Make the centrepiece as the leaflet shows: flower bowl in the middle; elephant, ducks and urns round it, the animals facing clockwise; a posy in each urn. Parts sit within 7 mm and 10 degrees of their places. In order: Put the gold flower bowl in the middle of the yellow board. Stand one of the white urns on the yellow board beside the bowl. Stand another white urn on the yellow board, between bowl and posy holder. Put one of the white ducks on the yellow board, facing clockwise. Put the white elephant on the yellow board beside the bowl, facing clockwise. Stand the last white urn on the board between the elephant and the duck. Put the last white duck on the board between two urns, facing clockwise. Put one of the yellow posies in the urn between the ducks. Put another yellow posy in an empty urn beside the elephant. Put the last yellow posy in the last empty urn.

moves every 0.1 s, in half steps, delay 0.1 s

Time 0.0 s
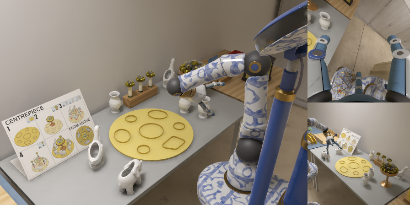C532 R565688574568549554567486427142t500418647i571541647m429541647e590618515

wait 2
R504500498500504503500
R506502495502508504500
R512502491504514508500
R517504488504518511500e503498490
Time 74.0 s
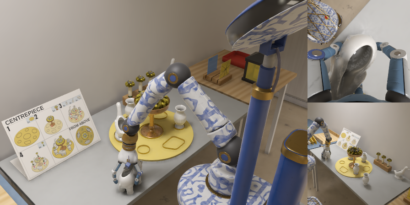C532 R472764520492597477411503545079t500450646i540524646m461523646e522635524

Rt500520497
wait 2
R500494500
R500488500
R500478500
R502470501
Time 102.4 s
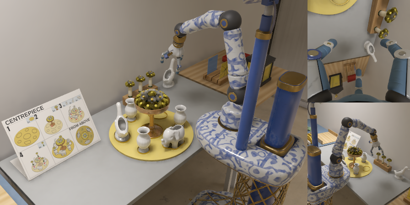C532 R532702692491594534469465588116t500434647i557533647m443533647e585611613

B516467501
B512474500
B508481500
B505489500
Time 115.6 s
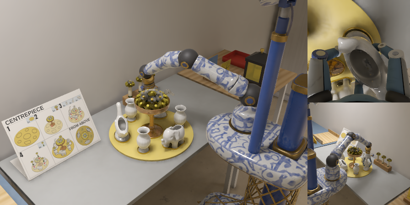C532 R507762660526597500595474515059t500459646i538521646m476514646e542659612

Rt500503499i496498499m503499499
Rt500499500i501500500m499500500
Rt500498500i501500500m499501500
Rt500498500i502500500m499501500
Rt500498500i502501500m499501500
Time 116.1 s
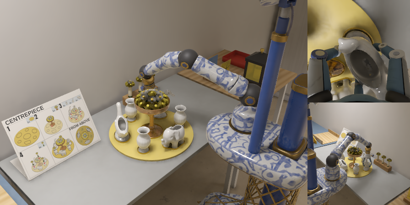C532 R507762660526597501596474515064t500456646i540522646m474515647e542659612

Rt500494500i505503500m494504500
Rt500489501i509506500m484510500
Rt500485500i513508500m478513500
Rt500483500i515509500m477513500
Rt500485500i513507500m482511500
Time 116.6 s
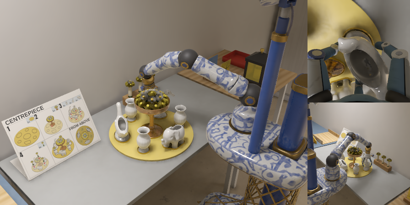C532 R507762660526597501595474515093t500444647i550529647m458525647e542659612

Rt500492500i507504500
Rt500498500i501501500
hold
hold
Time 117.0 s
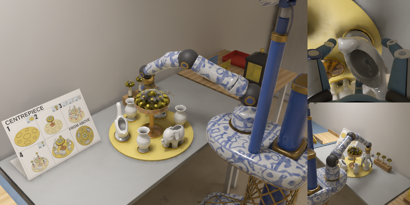C532 R507762660526597501595474515116t500434647i558534647m444533647e542659612

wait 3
R500490500
R496478499
R490460500
R486444499
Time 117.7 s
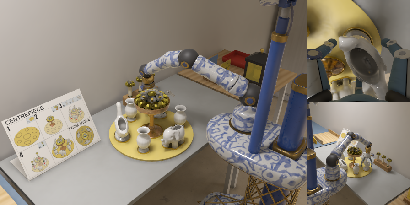C532 R506757660526597501596475515116t500434647i558534647m444533647e542657611

R486432499
R484424501500496500500t500505500i498499500m501499500
R483420502500484497500t500511500i493496500m506496500
R484418505500470497500t500513500i490494500m509494500
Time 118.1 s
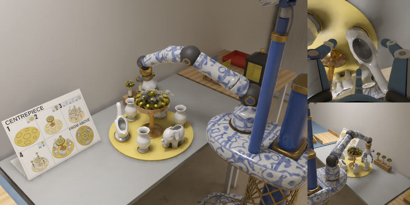C532 R503743660526597501595475518114t500436647i557533647m444533647e544652610

R485428514502456497500t500509500i490494500m509494500
R485440524502446497500i490494500m509495500
R484456528504444495500t500502500i490494500m510495500
R483464532504444495500t500503500i496498500m508495500
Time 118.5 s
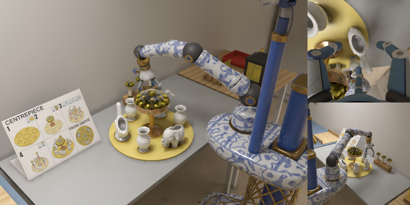C532 R499729664526596511583472548089t500447647i545526647m454526647e546649609

R485470534504442498500t500506500i496498500m504498500
R485472534504442498500t500507500i497498500m503498500
R484472528506442499500i487493498m511493498
R481472526506442499500t500501500i498499500m501499500
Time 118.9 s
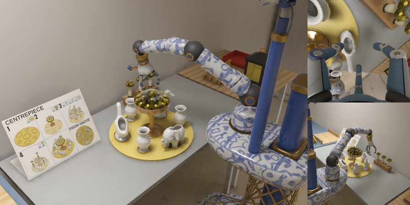C532 R495722672521595524555469578076t500453647i540523647m461523647e548646610

R480470523506442499500t500505499i495497499m505497499
R478470519506442499500t500501500i504502501m496503501
R476470519506442502500m497502500
R474474521506444502500
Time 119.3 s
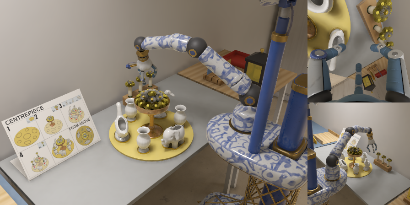C532 R490716676509594533516466592068t500457646i536521646m464521647e552641610

R472478521506444502500i502501500
R466482522506442502500
R464490525505442504500
R462502527504442505500
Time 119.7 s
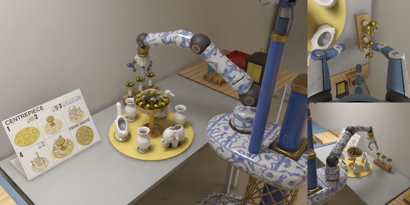C532 R483712681492593537477462590072t500456647i538522647m462522647e555640614

R461514528504442505500
R463524529505444504500
R470530527505454504500
R480534520502464504500
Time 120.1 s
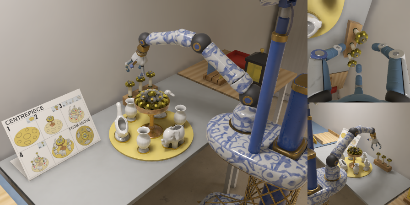C532 R474716687476591532443459572073t500456647i538522647m462522647e556644622

R489530512500476503500
R492522507500484503500
R496512502
hold
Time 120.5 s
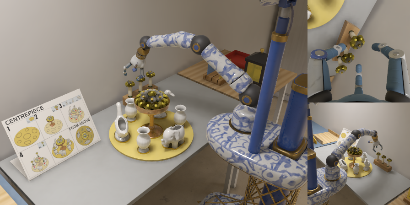C532 R471722689469591528433458561073t500456647i538522647m462522647e557647626

hold
hold
hold
R500508503
R498518506
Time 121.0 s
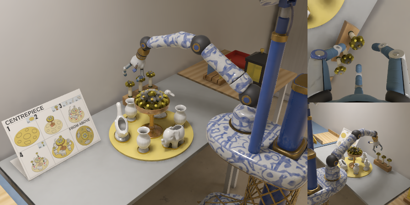C532 R472722689469591528433458561073t500456647i538522647m462522647e556647626

R495530514
R491542518
R487550520
R486552519
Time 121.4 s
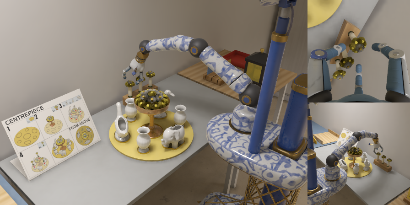C532 R470731693469591528433458561073t500456647i538522647m462522647e554654629

R485546516500502500500
R488540513
R490530510
R492520507
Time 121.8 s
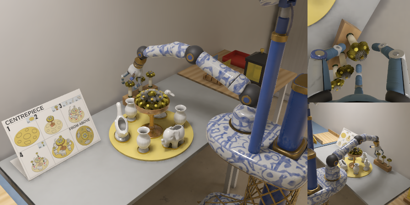C532 R467740696469591528433458562073t500456647i538522647m462522647e550664632

R495514504
R497508500
R499504502
hold
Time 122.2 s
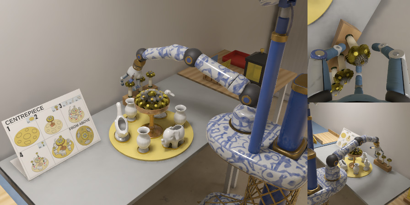C532 R466742696469591528433458562073t500456647i538522647m462522647e550666632

Rt500506500i495497500m505497500
Rt500511500i490494500m510494500
Rt500512500i490494500m510494500
Rt500512500i489494500m510494500
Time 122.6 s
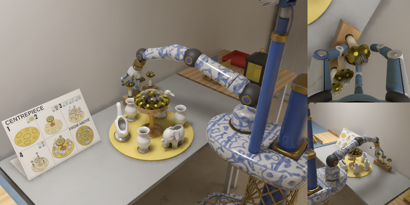C532 R466742696469591528433458562055t500465647i531518647m469518647e550666632

Rt500502499i497498499m503499499
Rt500501499i498499499m502499499
hold
Rt500501500
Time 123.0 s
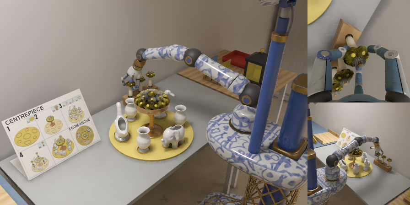C532 R466742696469591528433458562049t500468646i528516646m471516646e550666632

R500496500
R500492500
R500482500
R501470498
R501458498
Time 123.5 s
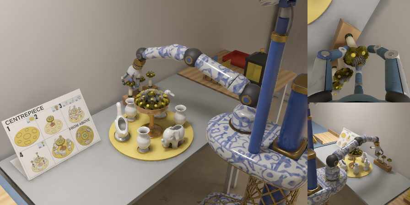C532 R466739696469591528433458562049t500468646i528516646m471516646e550665632

R500446500
R500442500
R502450501
R503462500
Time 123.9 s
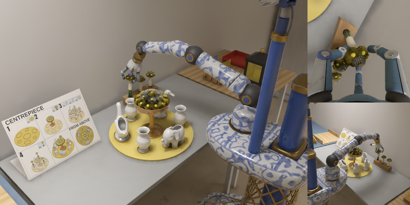C532 R466728696469591528434458562049t500468646i528516646m471516646e551662631

R500472500
R500484500
R500494500
hold
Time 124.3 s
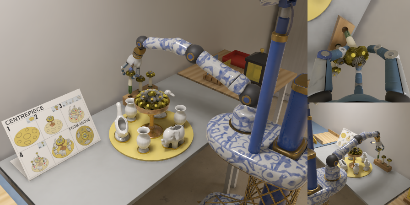C532 R466723696469591528433458562049t500468646i528516646m471516646e551661631

hold
hold
R501486498500502500500
R501470496500506500500
R504448485500512500500
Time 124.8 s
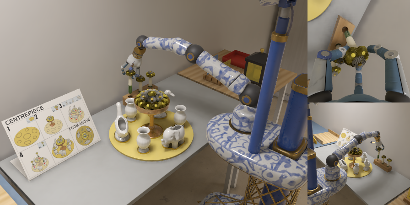C532 R466721696469591529434458563049t500468646i528516646m471516646e551660630

R506432472500520497500
R510420457500530497500
R509424444500536497500m502500500
R509436434500538497500
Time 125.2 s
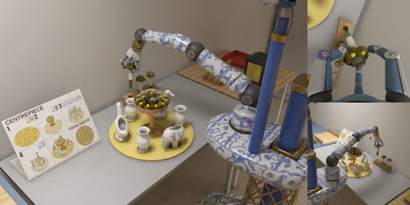C532 R468707690476591534446459573049t500468646i528516646m471516646e551651622

R507448428500538497500
R505464421498538496500
R504476415498538496500
R502490411498538496500
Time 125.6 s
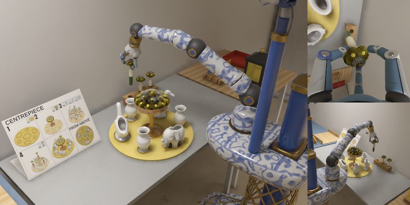C532 R469697674487591539468459586049t500468646i529516646m472516646e549646611

R500500410498536496500
R499510422500528497500
R499518439498520499500
R499522462498512499500
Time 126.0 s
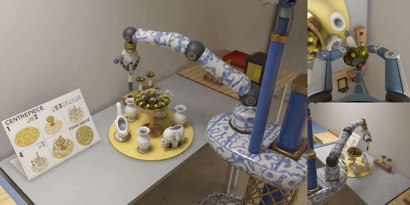C532 R470697656498592540488460591049t500468646i529516646m472516646e546644601

R500524480498508499500
R500522490
R501516496500502500500
hold
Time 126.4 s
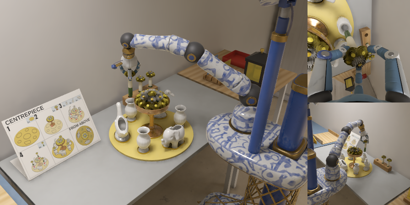C532 R469702652501592540493460592049t500468646i529516646m472516646e546645599

hold
hold
hold
R500500500
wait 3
R500508500
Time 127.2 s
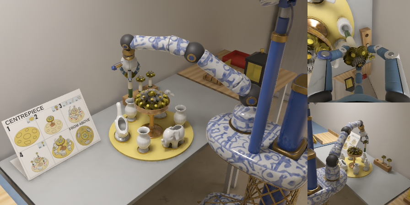C532 R469703652501592540493460592049t500468646i529516646m472516646e546645599

R500518500502500501500
R500532500
R501546498m502499500
R501556498
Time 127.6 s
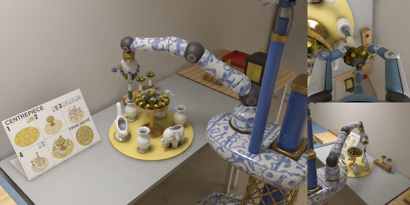C532 R470708652501591541493460591049t500468646i529516646m472516646e545645598

R498560499
R498562499
R500562500500500500500
R501554498
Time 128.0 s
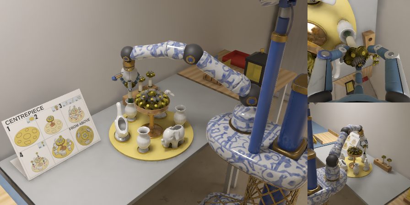C532 R469721652501591541493460591049t500468646i529516646m472516647e543648598

R501546498
R500536500
R500528500
R500518500m502499499
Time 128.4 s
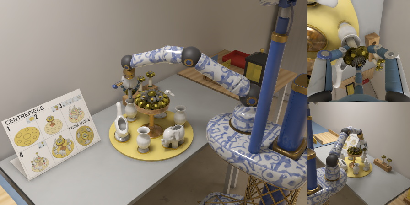C532 R469731652501591541493459591049t500468646i529516646m472516647e542650598

R500512500
R500506500
R500504500i499500500m501500500
hold
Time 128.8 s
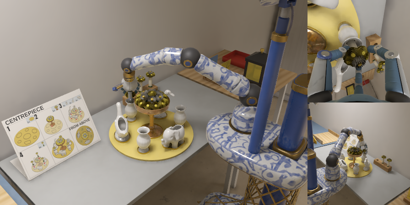C532 R469733652501591541493460591049t500468646i529516646m472516646e541651598

Rt500499500i501500500m499500500
Rt500498500i501501500m499501500
Rt500497500i502501500m498501500
Rt500497500i503502500m498502500
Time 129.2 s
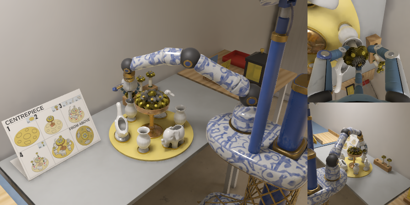C532 R469733652501591541493460591051t500467646i530517646m471517647e541651598

Rt500494500i505503500m495503500
Rt500490500i508505500m492505500
hold
hold
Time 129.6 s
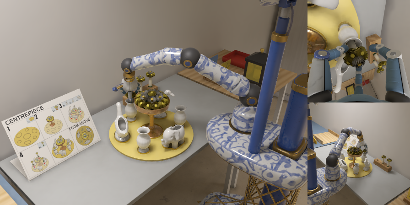C532 R469733652501591541493460591066t500459646i535520647m465520647e541651598

hold
hold
hold
hold
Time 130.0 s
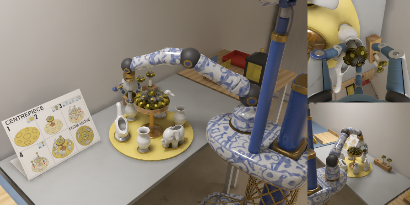C532 R469733652501591541493460591072t500456646i538522646m462522647e541651598

hold
hold
hold
hold
